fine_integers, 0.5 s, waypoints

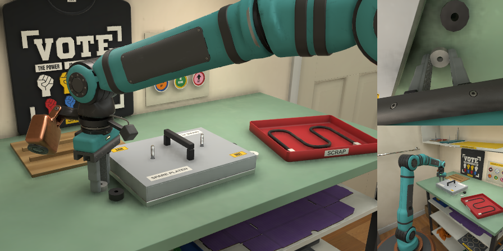R 690 299 15, 0 0 -100, -62 79 0, 27. Camera -69 590 432, 78 -53 -34, -56 -83 2
69009,29948,1477,-10245,29672,49,2684

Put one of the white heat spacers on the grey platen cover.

68931,29159,5092,-10371,29623,68,0
